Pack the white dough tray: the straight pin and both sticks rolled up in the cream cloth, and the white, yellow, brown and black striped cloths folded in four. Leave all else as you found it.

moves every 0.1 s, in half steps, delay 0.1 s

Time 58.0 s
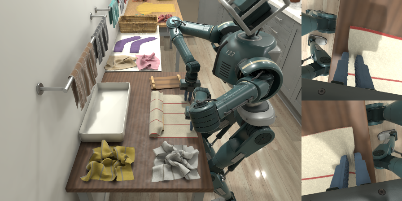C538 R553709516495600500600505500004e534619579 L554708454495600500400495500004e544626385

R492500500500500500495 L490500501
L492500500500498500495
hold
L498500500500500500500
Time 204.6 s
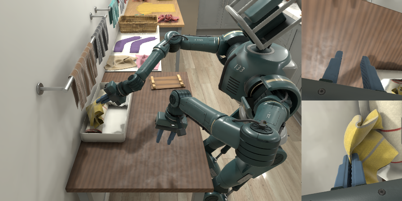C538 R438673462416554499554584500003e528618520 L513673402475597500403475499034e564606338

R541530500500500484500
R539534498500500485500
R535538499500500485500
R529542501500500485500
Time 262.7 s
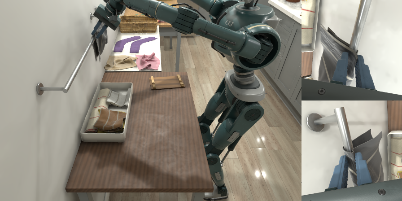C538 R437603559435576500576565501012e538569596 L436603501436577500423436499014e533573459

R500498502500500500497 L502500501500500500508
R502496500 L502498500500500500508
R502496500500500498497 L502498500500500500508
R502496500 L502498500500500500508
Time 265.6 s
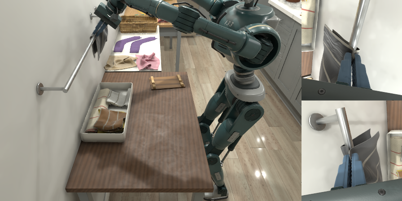C538 R439600559436577500577564501003e540567598 L439600501435576500424435499002e534570456

R553446497500500498500 L552446495
R561448495e534462522 L560448493499500496500
R565460490499500496500 L565458490501500496500
R572478484500500494500 L572478484500500494500
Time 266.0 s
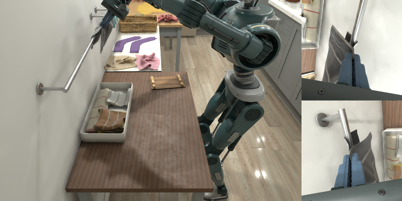C538 R450590559436577500577564501003e547560603 L450589500436577499423436500002e539562448

R575494479500500492500 L575496477500500492500
R575504471500500492500 L575504471499500490500
R572508465500500492500 L574508465501500489500e530484439
R564518459499500490500 L564520459501500489500
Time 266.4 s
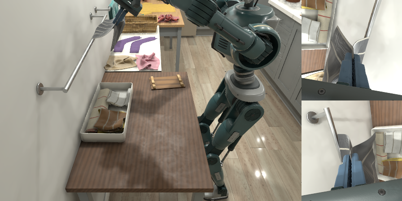C538 R466588554441580500580559501003e552556607 L466588495440580499420440500002e545558435

R555532455499500490500 L555534455499500490500
R543550456500500492500 L543550456499500490500
R533562461500500492500e493500489 L533562461500500492500
R527568466500500492500e488502486 L526570465500500492500
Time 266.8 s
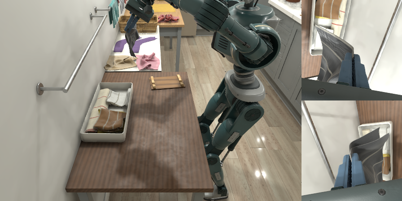C538 R477596545446584500584554500003e552555606 L477596485446584500416446500002e549560422

R521570468500500494500 L523572467500500494500
R517574471500498494500 L519574468500500494500
R517574471500498494500 L517574471500500494500
R516576473499500494500 L516576473500500494500
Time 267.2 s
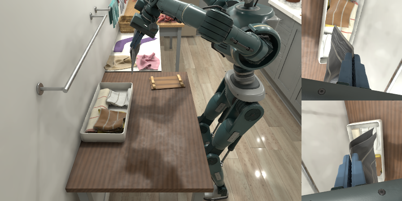C538 R482612538450586500586550501003e548558603 L482611478449586500414449499002e550567414

R514576474499500494500 L514576474499500494500e504524476
R513574476501500496500 L513576476500500494500
R513576478501500496500e478516477 L513576476500500494500
R511578479499500496500 L513578476
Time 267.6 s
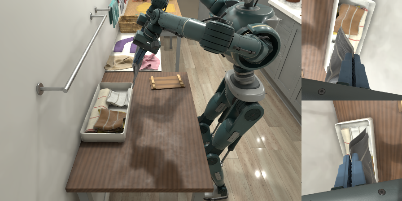C538 R485628533453588500588547501003e543562598 L485628473453588500412453499002e551573409

R511576479499500496500 L511576479499500496500
R510576481499500496500 L510576481499500496500
R508578483501500496500 L508578482500500494500
R506580484501500496500 L508580483
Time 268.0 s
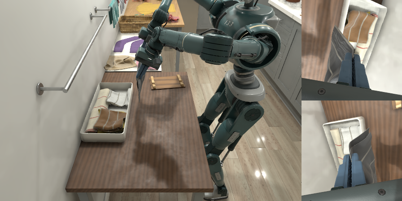C538 R487645529456590500590544501003e537569593 L487644468455590500410455499002e550580406

R504578484499500496500e477534475 L506578484499500496500e493528498
R505578488499500496500e480536476 L505580486499500496500e492528500
R504574491499500496500e480538478 L503576489e490530502
R502560493 L502560493501500498500
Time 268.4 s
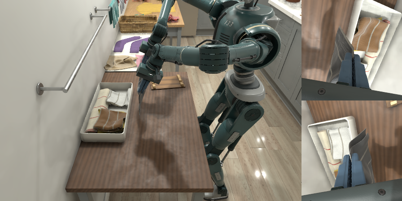C538 R489662526458591500591542501003e532577588 L488661465458591500409458499002e549587405

R499538496 L501538498501500498500
R502520500 L501518498500500498500
hold
L500500500
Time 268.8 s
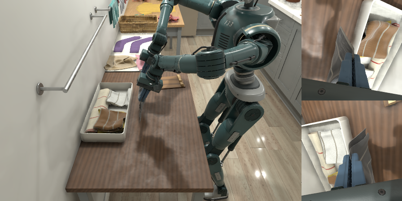C538 R489669525459591500591541500003e531580587 L488669465459591500409459499002e548589406

hold
hold
hold
hold
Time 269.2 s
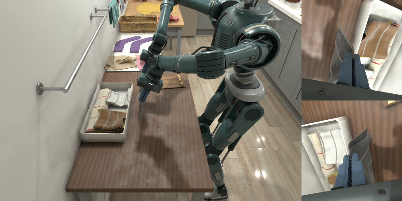C538 R489669525459591500591541500003e531580587 L488669465459591500409459499002e548589406

hold
hold
hold
hold
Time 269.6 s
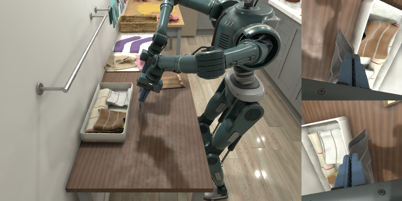C538 R489669525459591500591541500003e531580587 L488669465459591500409459499002e548589406

hold
hold
hold
hold
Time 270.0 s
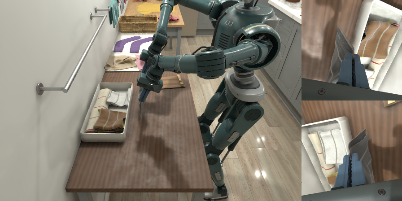C538 R489669525459591500591541500003e531580587 L488669465459591500409459499002e548589406

hold
hold
Le499488504
Le494470516
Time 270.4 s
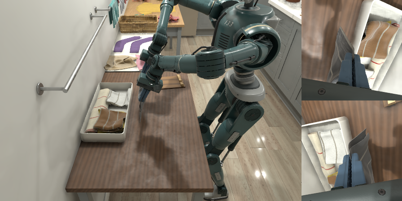C538 R489669525459591500591541500003e531580587 L488669465459591500409459499002e548588406

Le492454525
L498498500e493448529
Le494444534
Le493444539
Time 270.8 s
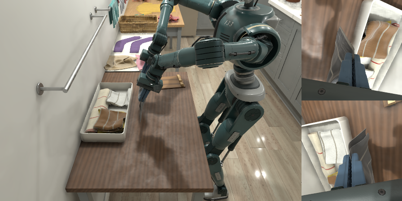C538 R489669525459591500591541500003e531580587 L488669465459591500409459499002e546578412

Le494446543
R500502500 Le494454543
R500512500 L501512498
R502524501 L505524497
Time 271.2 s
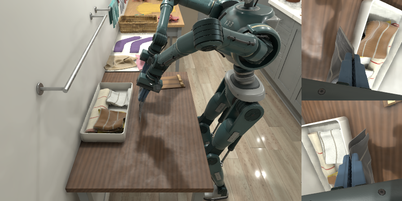C538 R489669525459591500591541500003e531580587 L488669465459591500409459499002e545569419

R509538502 L511538493
R517544502 L519544493
R530538503500500502500 L530540495500502502500
R540530502501500504500e497518503 L538532497500502506500
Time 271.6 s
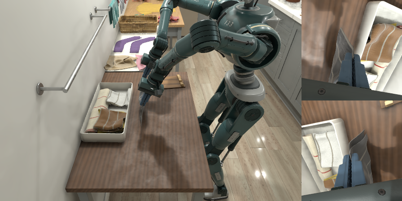C538 R491677525459591500591541501003e530585586 L491677463459591500409459499002e543575418

R546522501500500506500e497528513 L545524499500500506500
R548522500500500506500e497530511 L548522500500500506500
R544524501500500506500e497524503 L543524499500500506500
R541530500501500506500e495522495 L541530500
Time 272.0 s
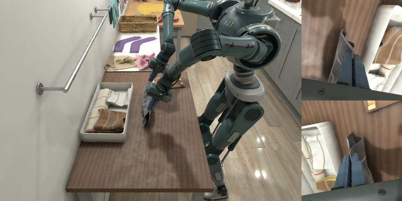C538 R501682526455589500589545501003e529590588 L501682463455589500411455500002e544580413

R541534498501500504500e495528487 L541534500501500504500
R539536498499500504500e495528487 L539536500501500506500
R537538501499500504500 L537536501500500506500
R535536501501500504500 L535536501499500504500
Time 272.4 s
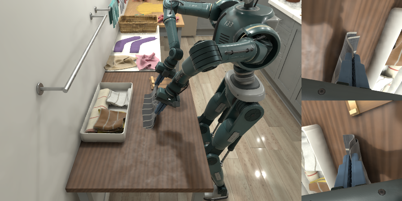C538 R509689526451587500587549501003e528596585 L509689463451587500413451499002e544589410

R535538501501500504500 L537538501501500504500
R537538501499500504500 L537538501501500504500
R537538499499500504500 L537538499e496540501
R535536499501500504500 L535536501499500502500e493538506
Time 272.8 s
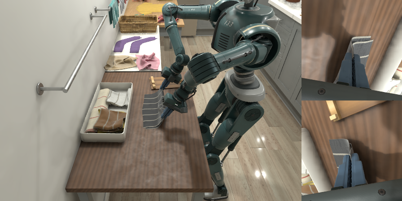C538 R517698526449586499586551500003e527605583 L517697463449586500414449499002e544598409

R527528501 L525528502e492526508
R517520502 L515518500e490512511
R508508500 L506508500
hold
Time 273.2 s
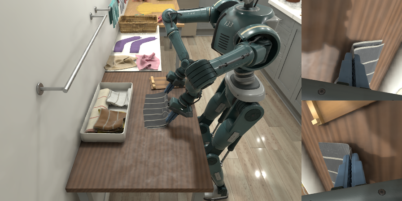C538 R522703526447585500585553501003e527610581 L522703463448585499415448499002e542602411

R500500500
hold
hold
hold
R498498500500500502515 L502498508502500500515e530540465
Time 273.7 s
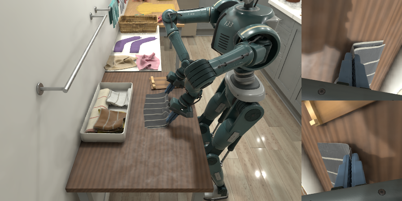C538 R522703526447585500585553501003e527610581 L522703464448585500415448500002e542602411

R498494499500500502527 L500496502500500502527e560566433
R498492499500500500500 L499494490e554550445
R498490499500500500531 L498492492500500502520e530520472
R500490502 L500488500e517508485
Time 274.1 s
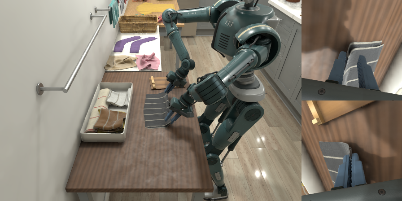C538 R522702526447585500585553501003e527609581 L522701463447585500415447499031e552612401

R504486501500500498500 L504488501500500498500e514508490
R510476498500498494500 L510480498500500494500e519500485
R516468496501496487519 L514470497501500487500e523490478
R519462493503492481500 L515458492499500482500e525478475
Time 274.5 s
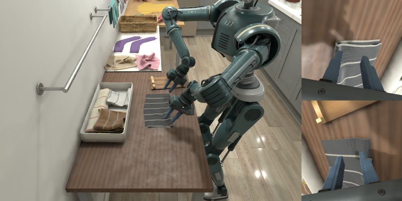C538 R524697526451587499587549502038e527604582 L523697463451587500413451499033e556611398

R516460492507486478505 L514452490499500480500e527478477
R509472485508478482500 L507458488500500484500
R499486482509470485503 L500468484500500492504
R492492477510468489500 L494476483501500496500
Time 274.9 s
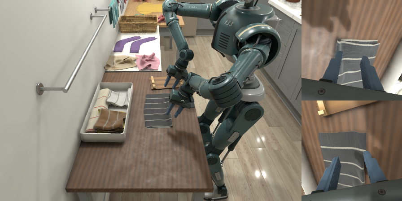C538 R526691523464593498591536519046e527595582 L525688460461592500408461499037e561606393

R488492476510468489504 L491478482501500496500
R487494474510466489500 L491480480501500496500
R485496473510466489504 L488484478499500494504
R484496471512466489500 L488486476499500494500
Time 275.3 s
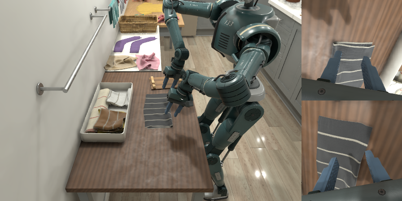C538 R523690517472596497586527543054e527591578 L523684456464593500407464499041e565603390

R484496469510466489503 L486486477
R484498469510466489500 L486484477501498496500
R484500471510466491503 L486486479501500496504
R484500471510466491500 L486484479499500496500
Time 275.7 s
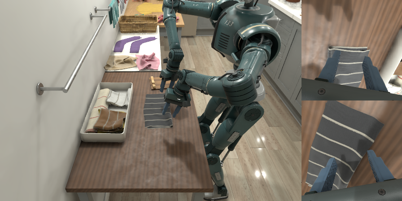C538 R520689511480598498574516565060e527590572 L520680451467594500406467499045e569601388

R485500475510466489500 L487484481499500496500
R486502477506466490500 L487482481499500496500
R486504477504464493505 L487484481499500496503
R488510476502464493500 L485484481
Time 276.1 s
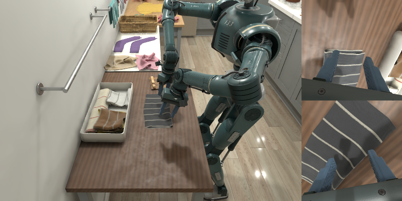C538 R517689505487599499556508582065e527592568 L517677447470595500405470499048e571599387

R488514476502464493500 L485484481501500498500
R488518476502464493500 L484482479
R488520476504464493504 L482482480500500498504
R488522476502466493500 L483484482499500496500
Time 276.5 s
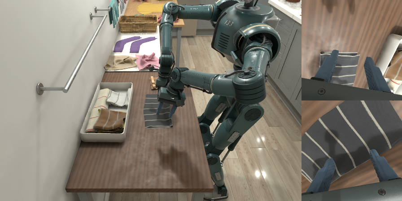C538 R514693500493600499533503594069e527598564 L514673442471596500404471499052e574598386

R486526477502464493500 L483484482
R486528479502464493500 L481484480500500498500
R488528478502466493503 L481484482500500498500
R491522482503472495500 L486488485
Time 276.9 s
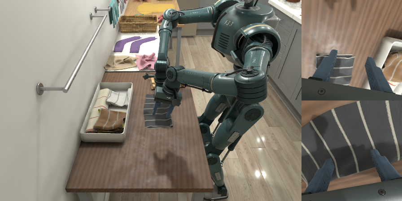C538 R512699495499600499508501600072e527606559 L510670438473596500404473500052e574597386

R493514489501482498500 L492492492
R497506497 L495496495
R498502500500498500500
R500502500 L500500500
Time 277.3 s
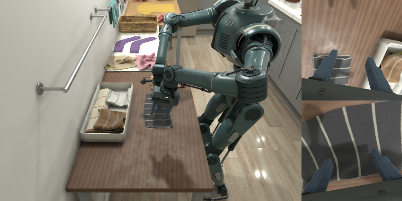C538 R511701494500600500499500600072e528608557 L508669437473596500404473500052e574597385

hold
hold
R500510500
R500520498
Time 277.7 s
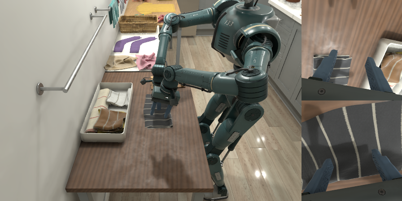C538 R511701494500600500499500600072e528609557 L509669437473596500404473500052e574597385

R500532498
R497536497
R500532498
R500522498
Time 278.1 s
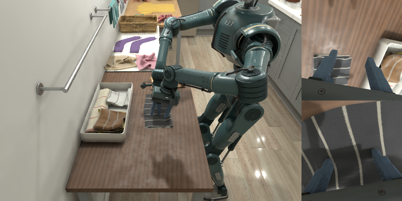C538 R511708493500600500499500600072e529614555 L509669437473596500404473500052e574597385

hold
R500508500
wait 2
R500510500500500500492
hold
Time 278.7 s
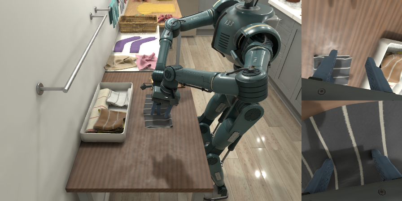C538 R510709493500600500499500600071e529614554 L509669437473596500404473500052e574597385

hold
hold
R500510502500500500492
hold
